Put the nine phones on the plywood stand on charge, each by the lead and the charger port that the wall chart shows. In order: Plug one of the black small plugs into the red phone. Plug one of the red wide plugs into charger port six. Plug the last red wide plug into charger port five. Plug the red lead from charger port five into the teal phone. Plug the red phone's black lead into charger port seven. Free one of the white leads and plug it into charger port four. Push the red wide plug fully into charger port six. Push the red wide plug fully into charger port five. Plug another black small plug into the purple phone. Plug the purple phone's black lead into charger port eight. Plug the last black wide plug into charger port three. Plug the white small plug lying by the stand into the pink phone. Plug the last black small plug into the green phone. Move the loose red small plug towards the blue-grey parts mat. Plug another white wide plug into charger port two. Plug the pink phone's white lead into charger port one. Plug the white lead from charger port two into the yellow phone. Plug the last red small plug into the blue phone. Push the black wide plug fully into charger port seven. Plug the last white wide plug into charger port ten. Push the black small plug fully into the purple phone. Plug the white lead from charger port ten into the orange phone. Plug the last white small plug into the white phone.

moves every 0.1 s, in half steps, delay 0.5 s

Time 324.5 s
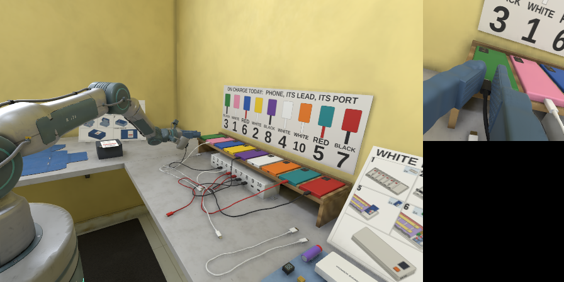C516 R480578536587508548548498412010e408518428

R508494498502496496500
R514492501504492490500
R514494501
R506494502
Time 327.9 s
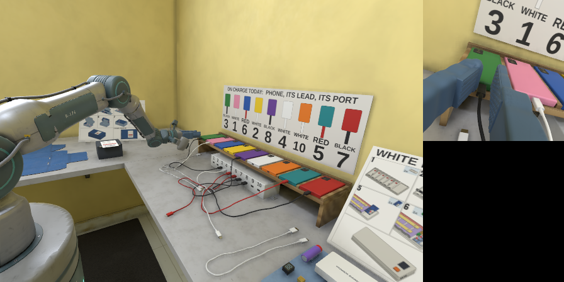C516 R480575532587504550550498413015e410514427

R485510419498538508500
R483510419498538508500
R483510419500538508500
R483510419500538508500
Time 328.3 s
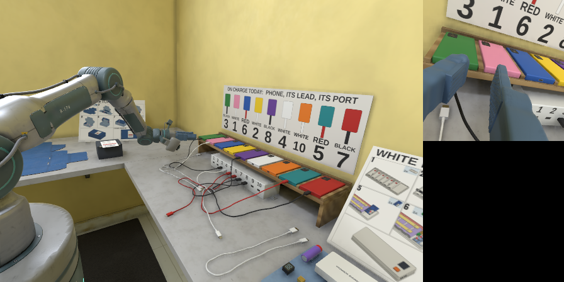C516 R476576517595510531531497405029e404508426

R483510419500540510500
R483510419500540510500
R481510419502538510500
R481512419502538508500
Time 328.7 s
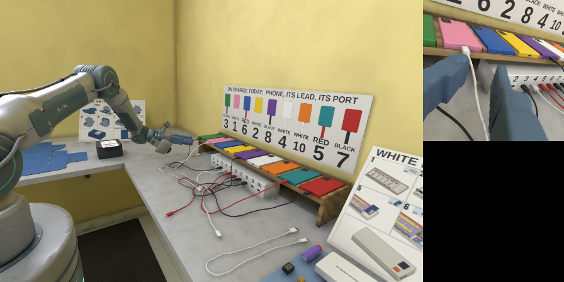C516 R473579501599516506506497400029e401506426

R483516421502538508500
R485524423502538508500
R491534430504538508500
R497546440504538508500
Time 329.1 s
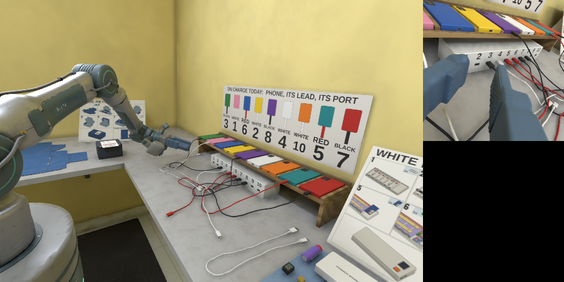C516 R470582485595522480480496402029e400506426

R502554458504532506500
R505554474502522504500
R505532486502512502500
hold
